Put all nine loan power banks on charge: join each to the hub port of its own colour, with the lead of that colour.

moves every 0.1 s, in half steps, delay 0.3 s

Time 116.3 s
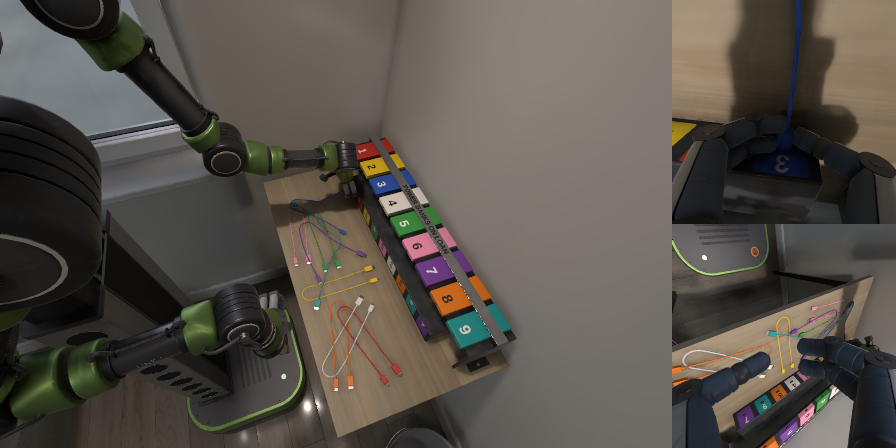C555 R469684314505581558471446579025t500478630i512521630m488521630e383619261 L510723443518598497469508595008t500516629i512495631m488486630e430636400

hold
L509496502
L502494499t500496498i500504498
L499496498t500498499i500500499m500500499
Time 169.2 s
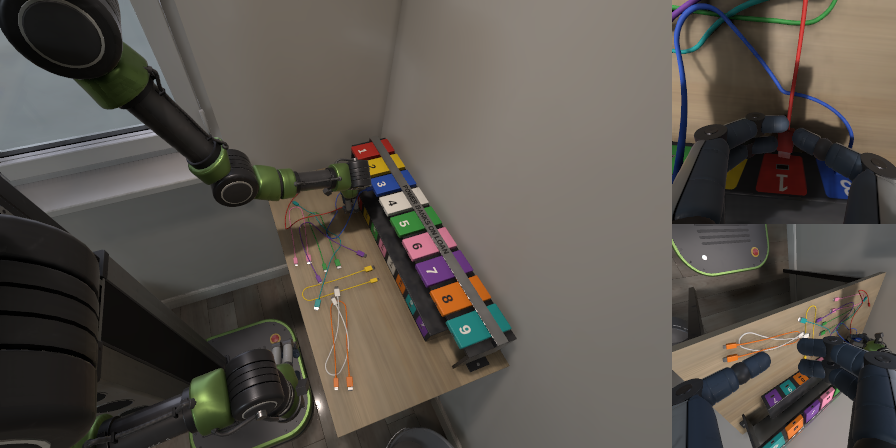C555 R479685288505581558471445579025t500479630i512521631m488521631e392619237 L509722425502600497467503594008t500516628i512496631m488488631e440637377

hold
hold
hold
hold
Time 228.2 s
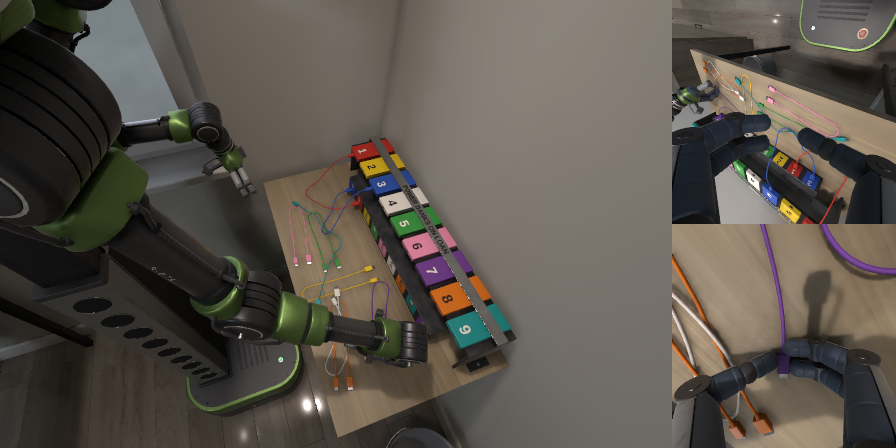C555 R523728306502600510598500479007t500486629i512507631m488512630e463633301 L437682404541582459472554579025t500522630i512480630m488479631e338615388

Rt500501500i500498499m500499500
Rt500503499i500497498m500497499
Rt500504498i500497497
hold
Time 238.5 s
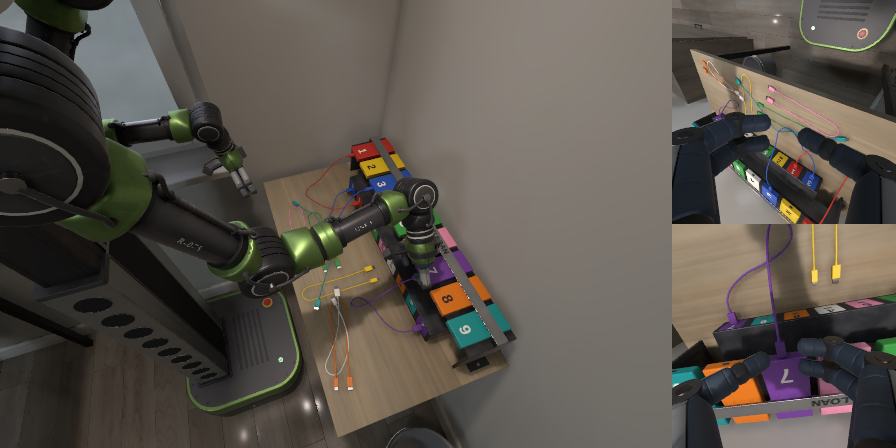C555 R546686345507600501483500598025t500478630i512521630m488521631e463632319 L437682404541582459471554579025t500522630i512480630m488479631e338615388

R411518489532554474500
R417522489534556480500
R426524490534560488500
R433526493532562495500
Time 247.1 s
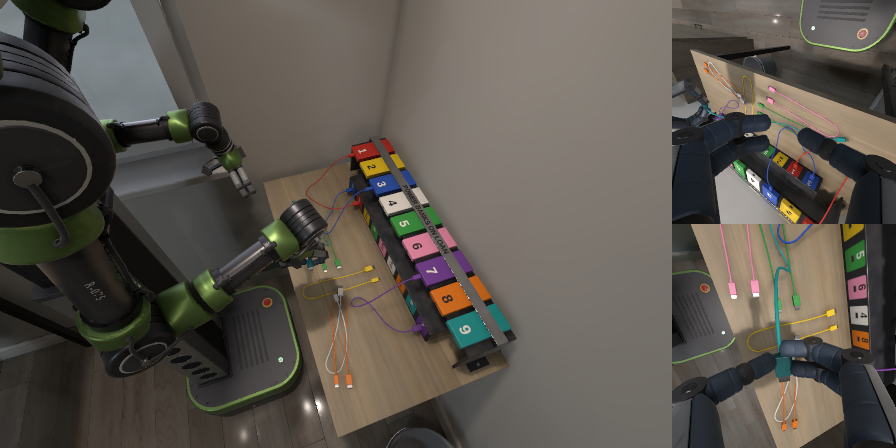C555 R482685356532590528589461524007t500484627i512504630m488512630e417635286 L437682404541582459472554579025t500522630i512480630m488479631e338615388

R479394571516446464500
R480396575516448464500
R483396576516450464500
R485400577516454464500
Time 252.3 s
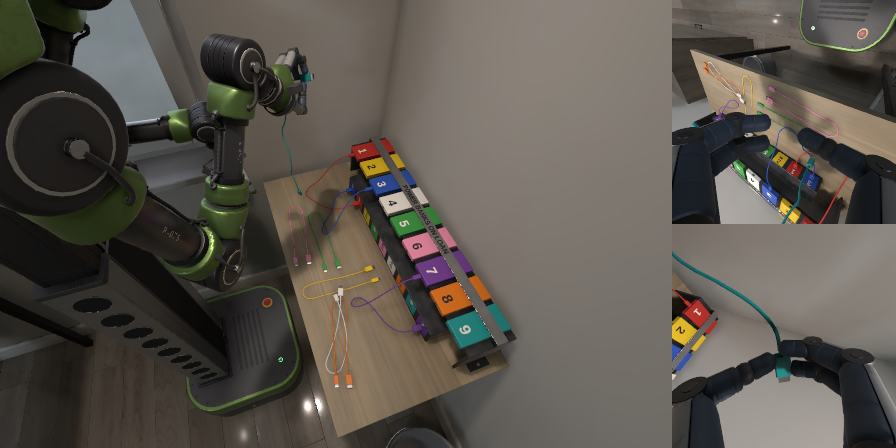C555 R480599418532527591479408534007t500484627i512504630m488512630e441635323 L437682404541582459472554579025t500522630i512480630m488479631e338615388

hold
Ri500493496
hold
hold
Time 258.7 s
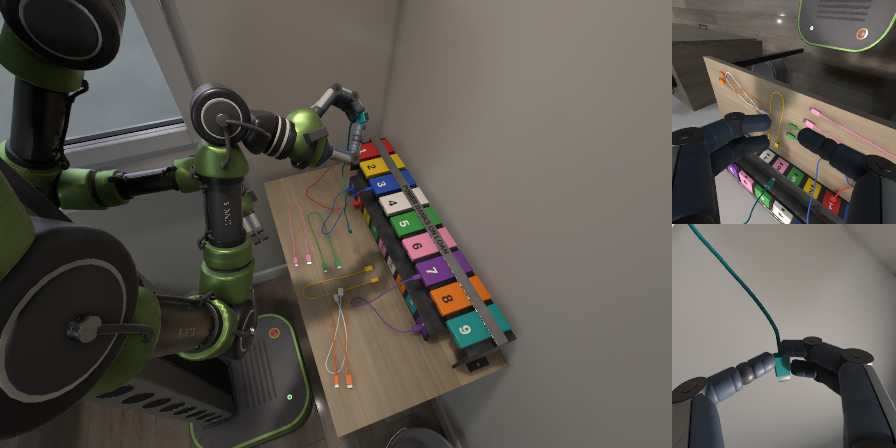C555 R511586364580508559464429560008t500483628i512504631m488512631e451639293 L450687369541582459471554579025t500522630i512480630m488479631e350620353

R528496431487528485500
R531498435486528487500
R533498436489526491500
R541500442491524497500
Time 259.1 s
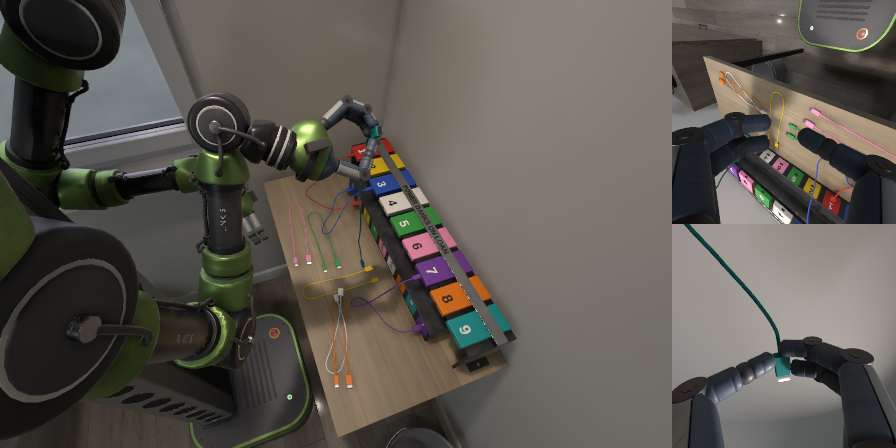C555 R516585352590504543468438572008t500483628i512504631m488512631e451640289 L450687369541582459471554579025t500522630i512480630m488479631e350620352

R546500445494520500500
R549502448494520502500
R549504446494518502500
R548504444494518502500
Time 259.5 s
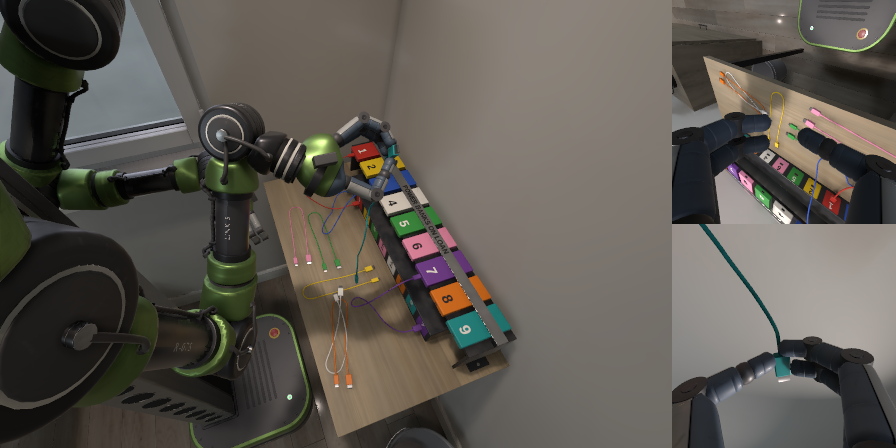C555 R523585341596503529477444579008t500483628i512504631m488512631e452640287 L450687369541582459471554579025t500522630i512480630m488479631e350620352

R545506441494518502500
R541506440493518504500
R538508439493518504500
R538510437493518504500
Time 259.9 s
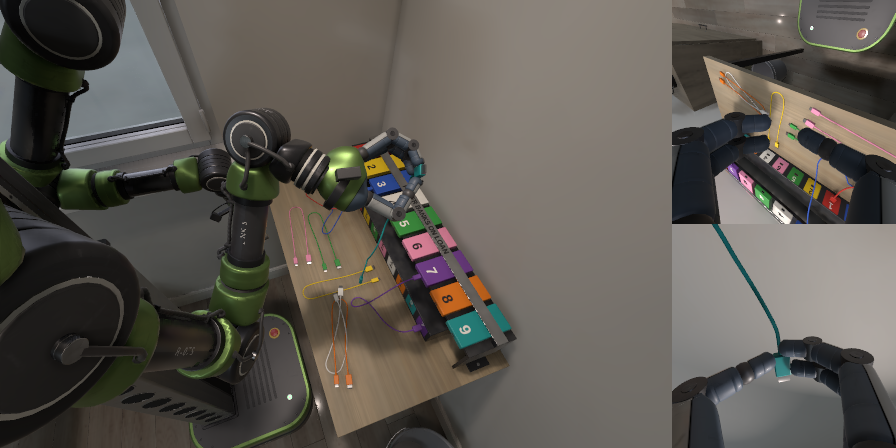C555 R532585332598505519487446583008t500483628i512504631m488512631e455640286 L450687369541582459471554579025t500522630i512480630m488479631e350620352

R536512437493518504500
R531514435493518504500
R528518433491518505500
R523526431490518507500
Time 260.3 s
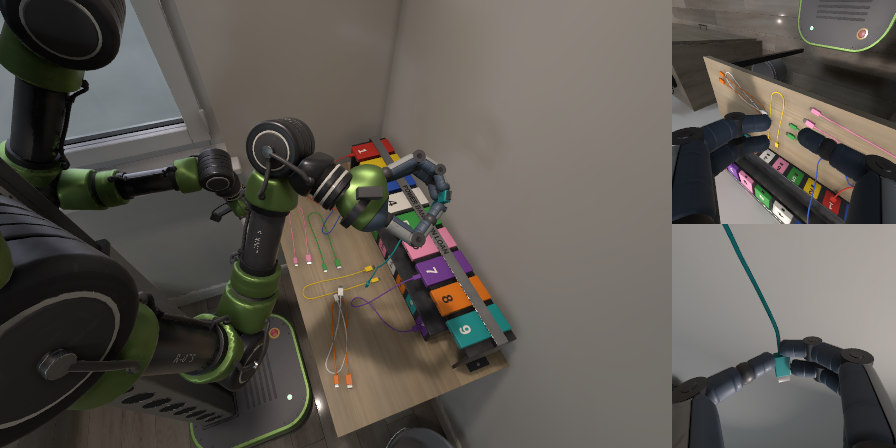C555 R539587321599508508497450587008t500483628i512504631m488512631e457641284 L450687369541582459471554579025t500522630i512480630m488479631e350620352

R518530434488516510500
R509524453492512507500
R503512476
hold
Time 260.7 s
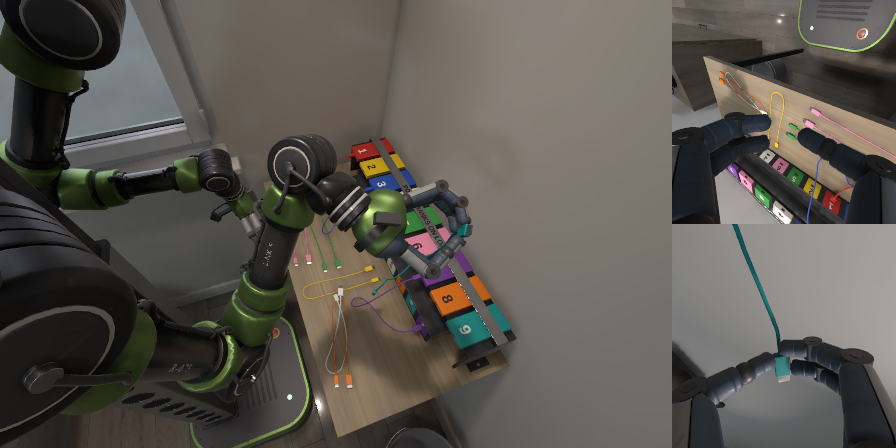C555 R544592309599512497508455589008t500483628i512504631m488512631e456641280 L450687369541582459471554579025t500522630i512480630m488479631e350620352

hold
hold
hold
hold
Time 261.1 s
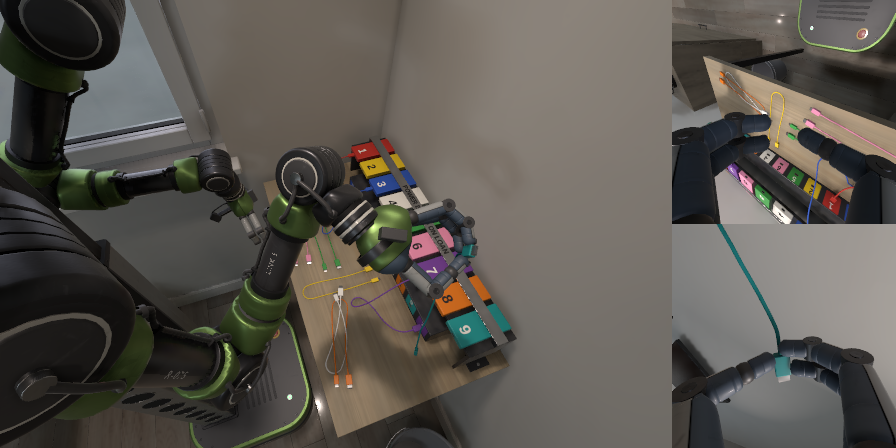C555 R545593306599513494511457590008t500483628i512504631m488512631e456641278 L450687369541582459471554579025t500522630i512480630m488479631e350620353

hold
R498522473493504506500
R495546449485508513500
R489572434477508521500
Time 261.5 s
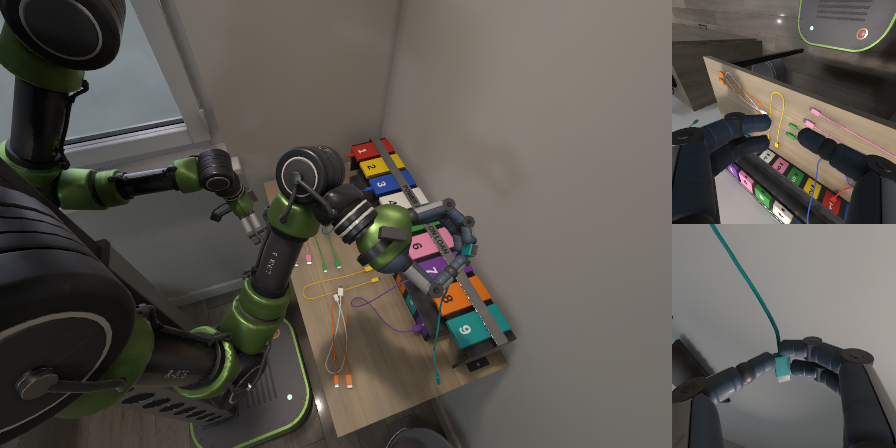C555 R545593306599513494511457590008t500483628i512504631m488512631e456641279 L450687369541582459471554579025t500522630i512480630m488479631e350620353

R481588437472506527500
R483608457466502533500
R488620481463498536500
R492628500459494539500
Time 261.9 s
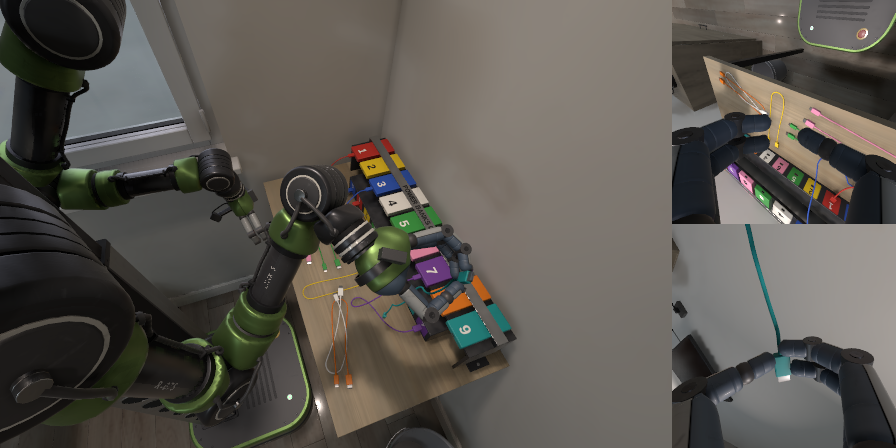C555 R543604297597523488519470593008t500483628i512504631m488512631e450642270 L450687369541582459471554579025t500522630i512480630m488479631e350620352

R491630513461490539500
R489630518466488539500
R485628521473486541500
R480624523487484548500
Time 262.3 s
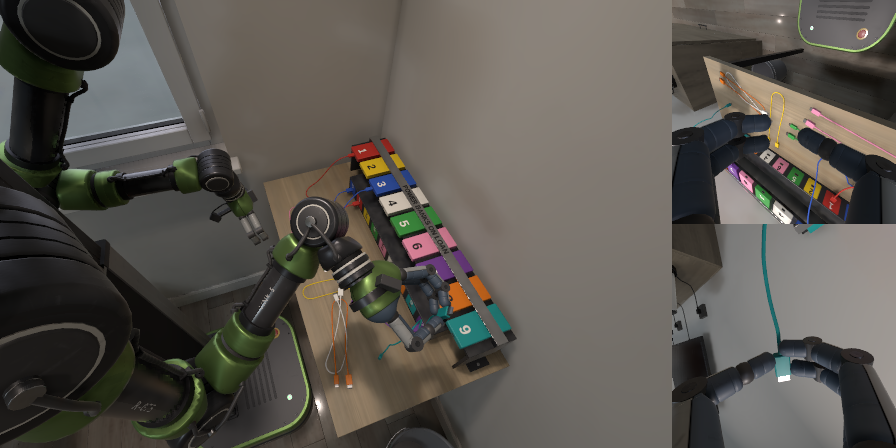C555 R541627295590540483520497598008t500483628i512504631m488512631e444642263 L450687369541582459471554579025t500522630i512480630m488479631e350620353

R479622527503482553500
R478620532519484557500
R477620534528486560500
R476618540533488563500
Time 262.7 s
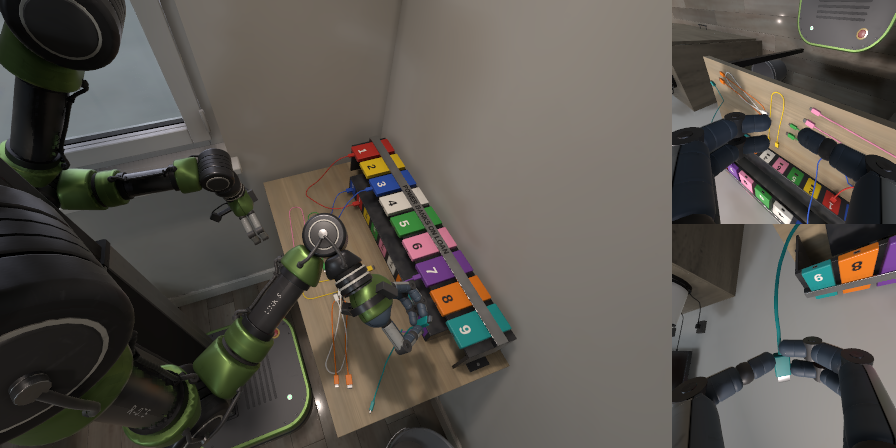C555 R538650299577562485509512599008t500483628i512504631m488512631e443642262 L450687369541582459471554579025t500522630i512480630m488479631e350620353

R475616543533490563500
R474614547526490561500
R474614552519488559500
R475614555506486555500
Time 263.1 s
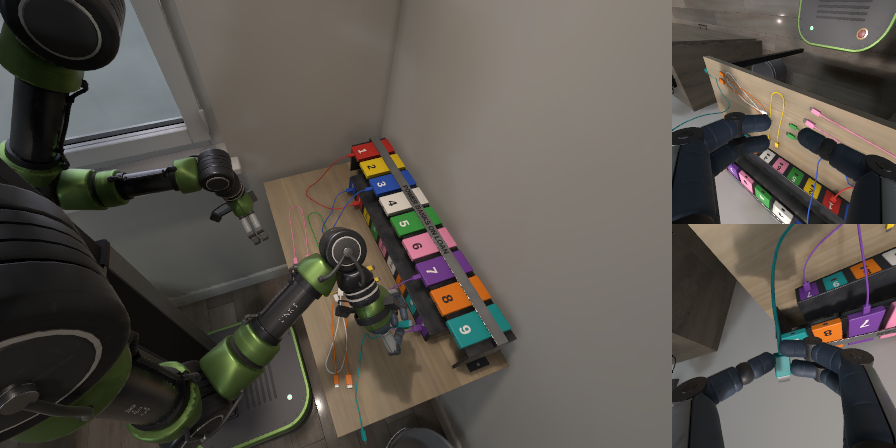C555 R533672306550587504500496600008t500483628i512504631m488512631e444642264 L450687369541582459471554579025t500522630i512480630m488479631e350620353

R480614558493482548500
R487614562481478541500
R498614565475476536500
R521606563482472524500
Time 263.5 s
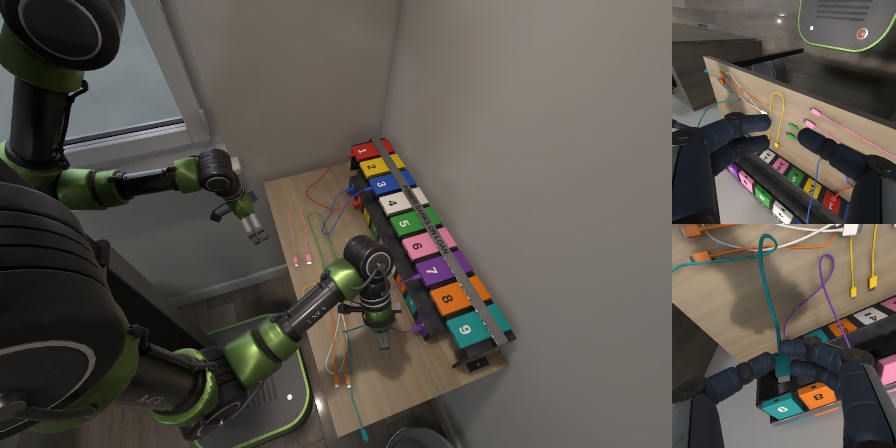C555 R528693316518598512495489599008t500483628i512504631m488512631e452642271 L450687369541582459471554579025t500522630i512480630m488479631e350620353

R544596556493470512500
R559580545503472503500
R563564536508478500500
R557546525510484499500
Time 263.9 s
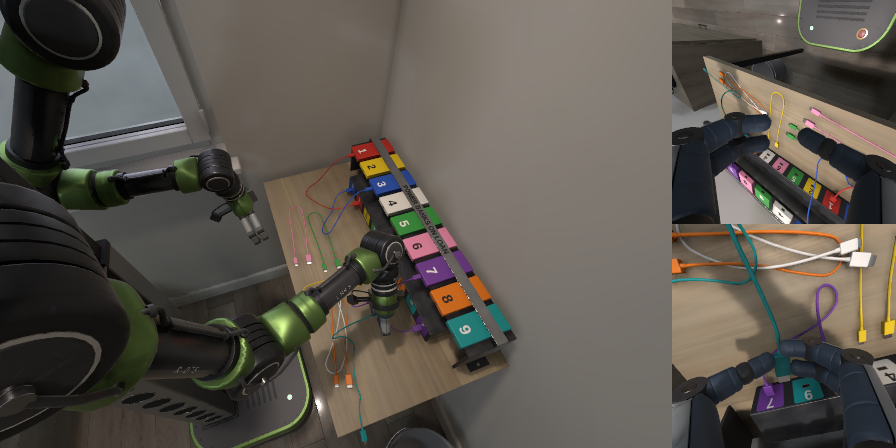C555 R531712327500600502480498598008t500483628i512504631m488512631e466639285 L450687369541582459471554579025t500522630i512480630m488479631e350620353

R547534517508488498500
R528520509
R511508503
hold
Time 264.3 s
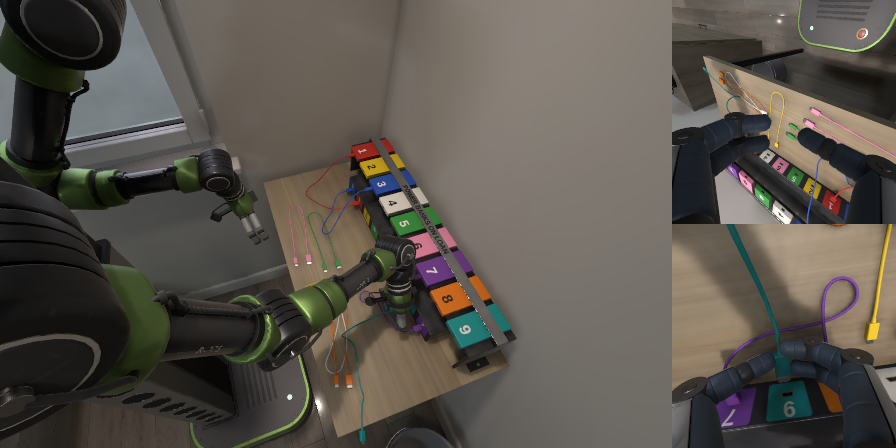C555 R541722333499600506469494595008t500483628i512504631m488512631e476634292 L450687369541582459471554579025t500522630i512480630m488479631e350620353

hold
hold
hold
hold
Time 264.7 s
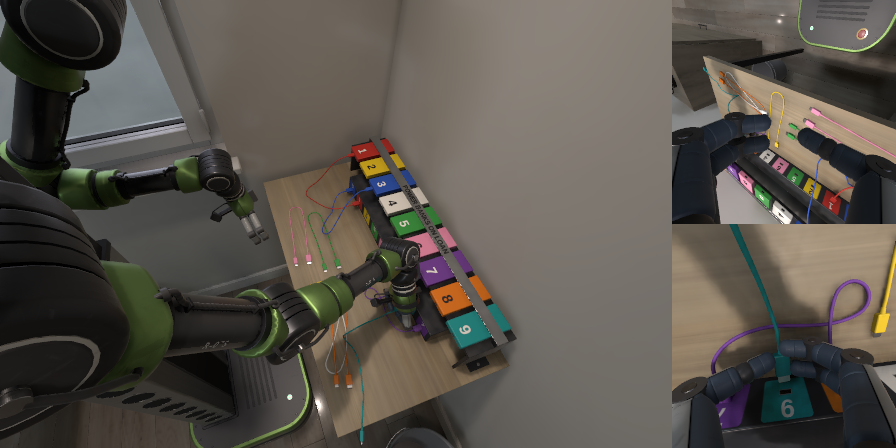C555 R543723333500600507467494594008t500483628i512504631m488512631e477634293 L450687369541582459471554579025t500522630i512480630m488479631e350620353

hold
hold
hold
hold
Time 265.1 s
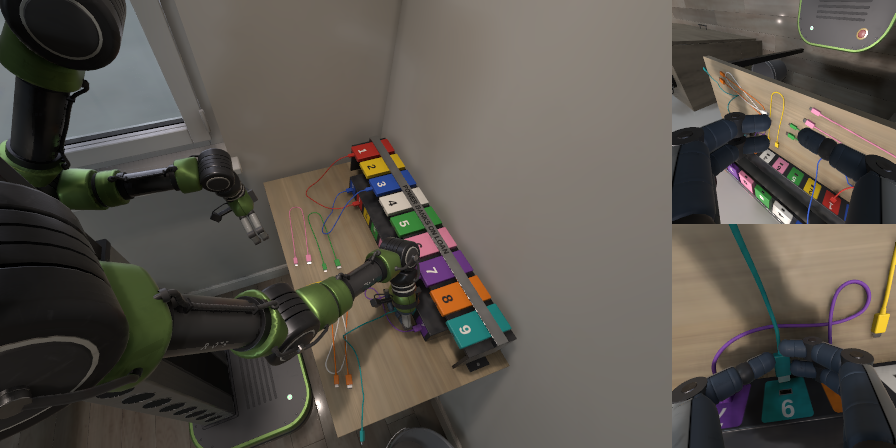C555 R543723333500600507467494594008t500483628i512504631m488512631e477634293 L450687369541582459471554579025t500522630i512480630m488479631e350620353

hold
hold
R502496499504500507500
R504494501506500515500
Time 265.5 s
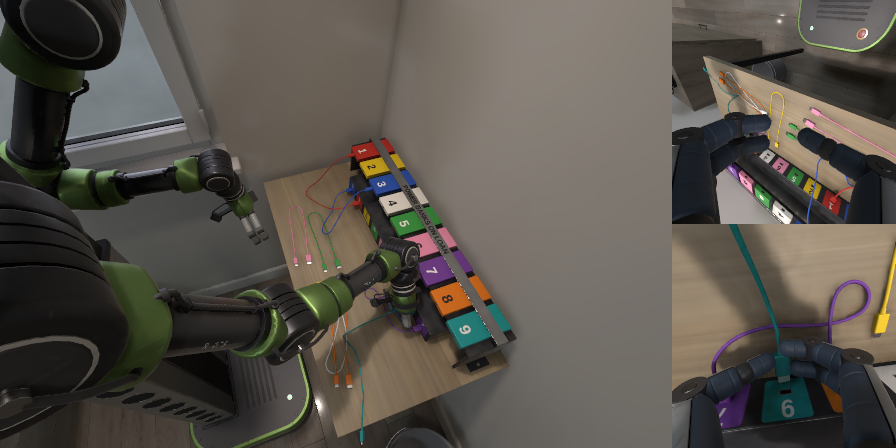C555 R543723333500600507467494594008t500483628i512504631m488512631e477634293 L450687369541582459471554579025t500522630i512480630m488479631e350620353

R509492502508500521500
R509492502508500521500
R509494503
R509496502504500507500
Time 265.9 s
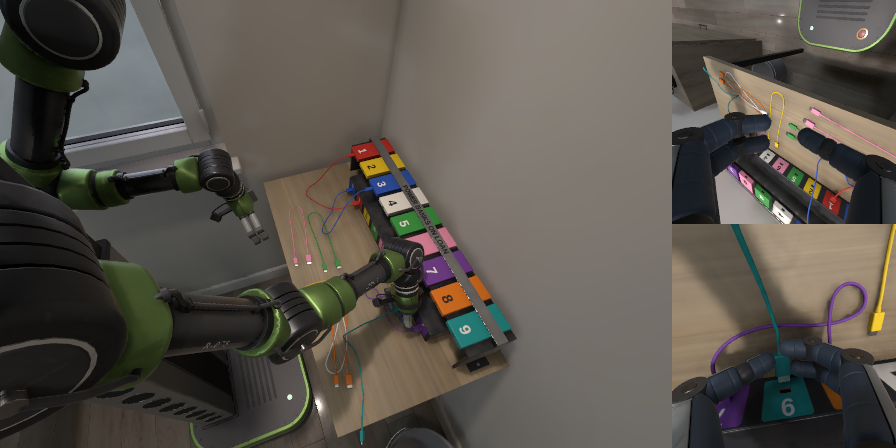C555 R543722333493599509468489594008t500483628i512504631m488512631e480632294 L450687369541582459471554579025t500522630i512480630m488479631e350620353

R507498502
R507498502
R507500502
R509500502
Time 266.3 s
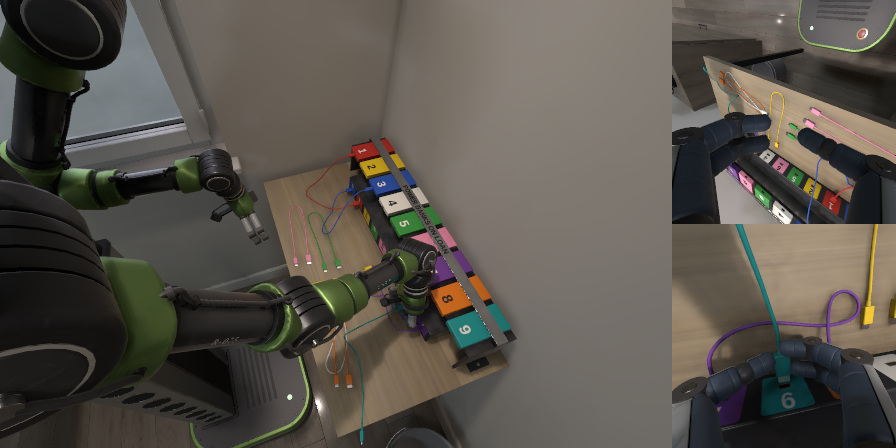C555 R545722334486598512469484594008t500483628i512504631m488512631e484630295 L450687369541582459471554579025t500522630i512480630m488479631e350620352

R507502502
R504500501
R504500501499500498500
R504498501501500496500t500502499i500497498
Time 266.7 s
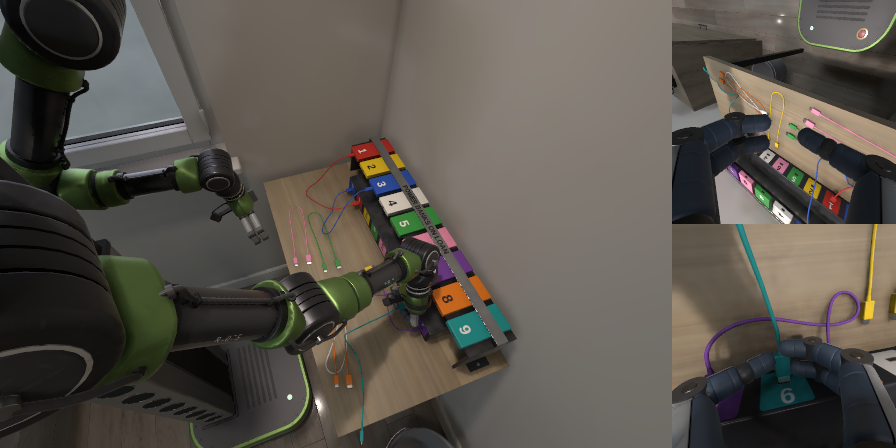C555 R546722335486598513469484594008t500483628i512504631m488512631e486629297 L450687369541582459471554579025t500522630i512480630m488479631e350620353

R507496502505500488500t500503499i500496498
R509496502507500481500
R509494503509500474500
R511494503510500472500
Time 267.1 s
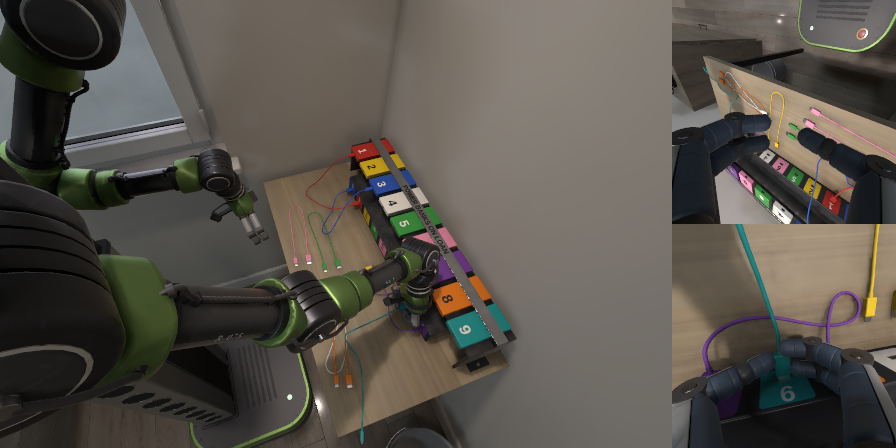C555 R547722335489599513468484593008t500483628i512504631m488512631e485629296 L450687369541582459471554579025t500522630i512480630m488479631e350620353

R512494505511496474500
R512494507510494476500
R515494508506490484500
R517496509503488491500
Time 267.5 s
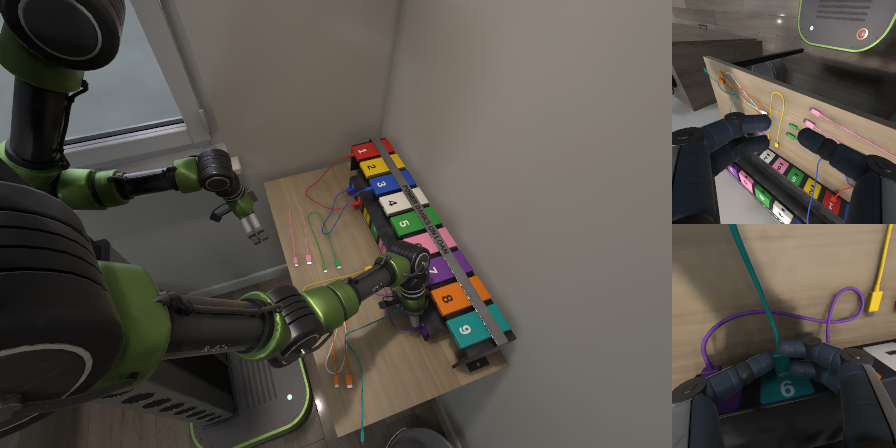C555 R548722335503598518465484592008t500483629i512503630m488512630e477634291 L449687369541582459471554579025t500522630i512480630m488479631e350620353

R519496509503488495500
R517498509
hold
hold
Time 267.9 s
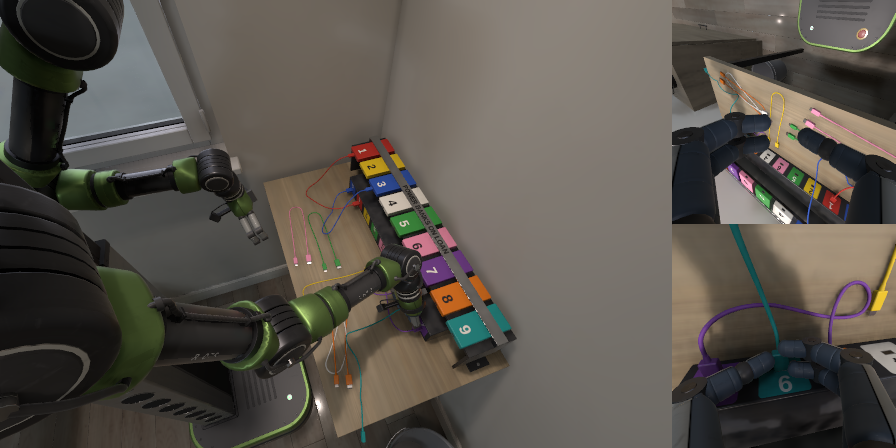C555 R549722336508597521459484590007t500483629i512503630m488510629e474636289 L449687369541582459471554579025t500522630i512480630m488479631e350620353

hold
hold
hold
hold
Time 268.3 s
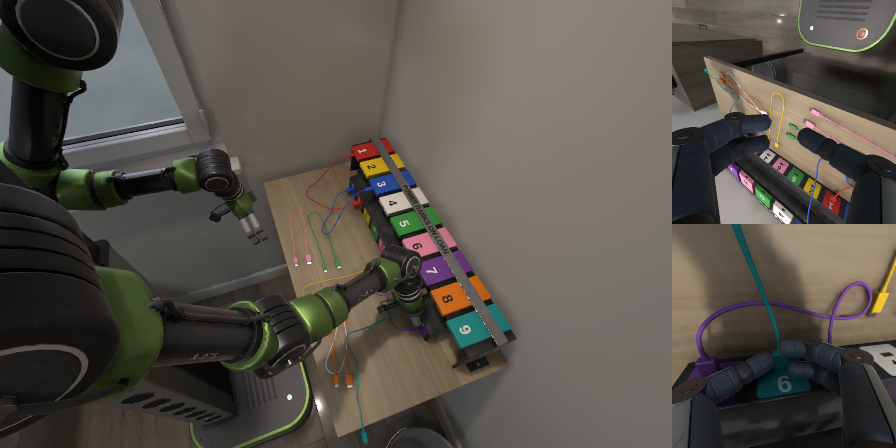C555 R549722336508597521457484589007t500483629i512504630m488510629e474636289 L449687369541582459471554579025t500522630i512480630m488479631e350620352

hold
hold
R510494505
R503494503
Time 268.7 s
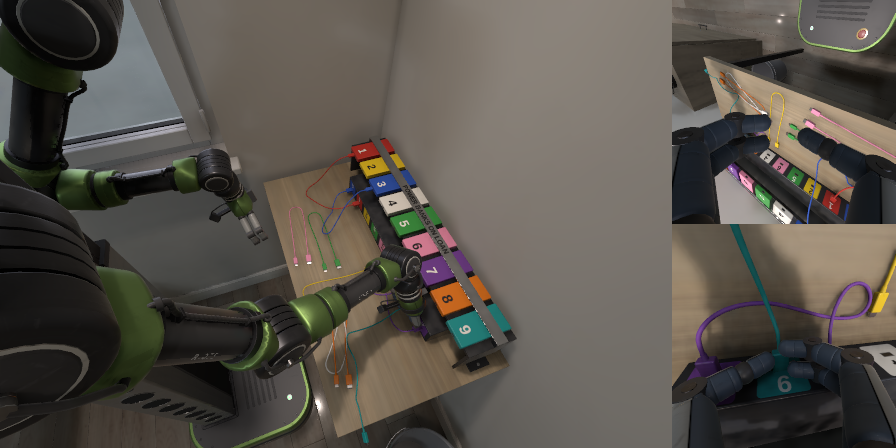C555 R549722336508597521457484589007t500483629i512504630m488510629e474636289 L449687369541582459471554579025t500522630i512480630m488479631e350620352

R501496502500498500500t500502499i500501499m500501500
R498496501t500501500i500507500m500504501
R498496501t500497501i500513500m500509502
Rt500497500i500515500
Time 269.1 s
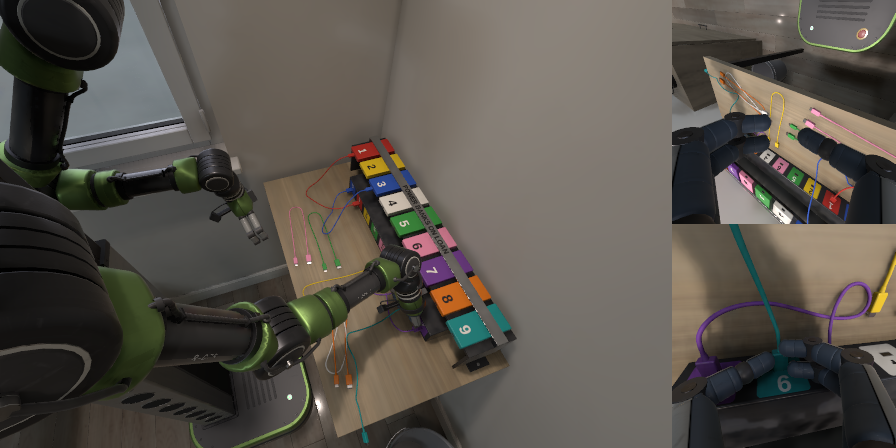C555 R549722336509597521457484589008t500482629i512504631m488510629e474636288 L450687369541582459471554579025t500522630i512480630m488479631e350620353

Rt500497500i500513500m500506501
Ri500506500
Ri500501500
R498496499499502498500t500501500
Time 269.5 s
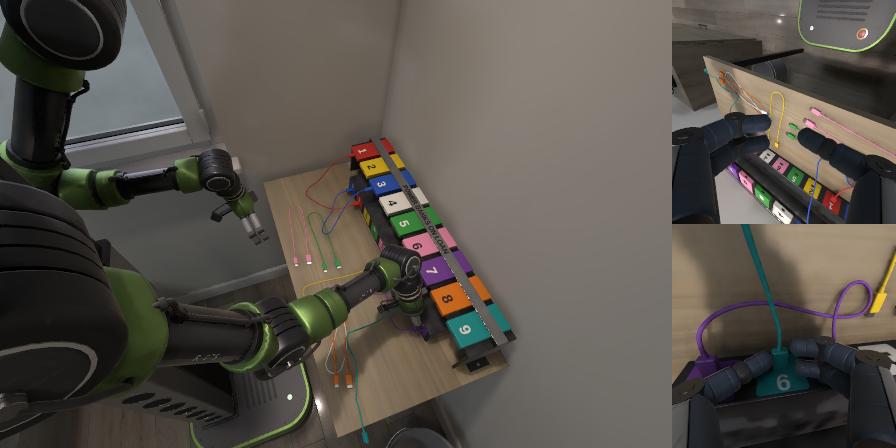C555 R549721336508597521457484589021t500480630i512518630m488518631e473636288 L450687369541582459471554579025t500522630i512480630m488479631e350620353

R496486499494506495500t500501500
R494474500489510491500t500499500i500501500m500502500
R492460500483514484500
R489454499480518481500
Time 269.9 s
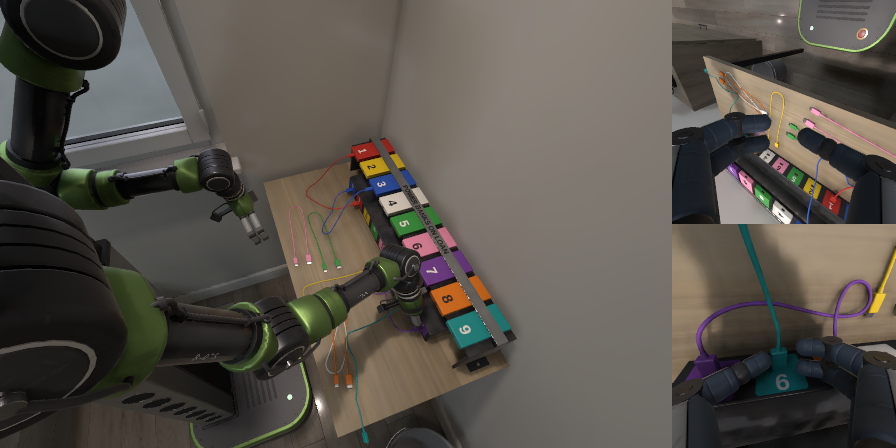C555 R549721336509597520458485589022t500480630i512519630m488519631e473636288 L450687369541582459471554579025t500522630i512480630m488479631e350620353

R491464498485514486500
Rm500501499
hold
hold
